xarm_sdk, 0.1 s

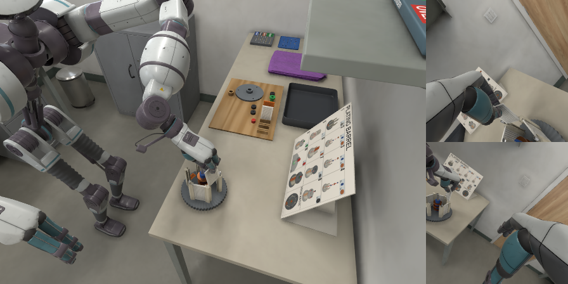R 515 -497 340, 0 0 -100, 100 0 0, 119, tips 21 -14 152, 30 130 154, 6 130 155. L 767 -136 211, 26 18 -95, -95 24 -21, 0, tips 21 -50 152, 25 -67 154, 9 -56 78. Base. Camera 915 -585 844, -20 65 -73, 96 27 -2
right.set_servo_cartesian([515.0, -496.7, 339.6, 180.0, 0.0, 90.0])
right.set_gripper_position(850)
right.move_thumb(21.3, -13.6, 151.9)
right.move_index(30.0, 129.6, 153.6)
right.move_middle(5.7, 130.3, 154.5)
left.set_servo_cartesian([767.3, -135.9, 211.4, -167.3, 13.7, -101.1])
left.set_gripper_position(0)
left.move_thumb(21.5, -50.3, 152.3)
left.move_index(25.4, -67.3, 154.3)
left.move_middle(8.7, -56.3, 78.5)
base.move(0.0, 0.0, 0.0)

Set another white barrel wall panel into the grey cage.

right.set_servo_cartesian([515.3, -496.1, 339.6, 180.0, 0.0, 90.0])
right.move_index(30.0, 129.5, 153.6)
right.move_middle(5.7, 130.2, 154.5)
left.set_servo_cartesian([770.4, -128.5, 201.1, -168.4, 10.4, -100.9])
left.move_thumb(26.6, -81.4, 137.7)
left.move_index(30.7, -37.2, 139.0)
left.move_middle(8.8, -56.3, 78.4)
